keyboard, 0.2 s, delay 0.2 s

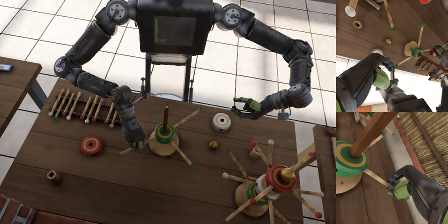R -81 947 416, -8 96 -28, 58 -18 -80, 8, tips 17 35 124, 24 58 126, 7 58 126, -10 43 56, -22 42 51. L 302 796 528, -86 21 46, -9 -96 27, 30, tips 15 -24 124, 23 -70 126, 7 -69 125, -10 -40 66, -21 -39 60. Base. Camera 1073, 4 85 52, 100 -5 0

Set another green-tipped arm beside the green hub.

R> d1 z11 thumb 0 -1 0 index 0 3 0 middle 0 1 0 L> x1
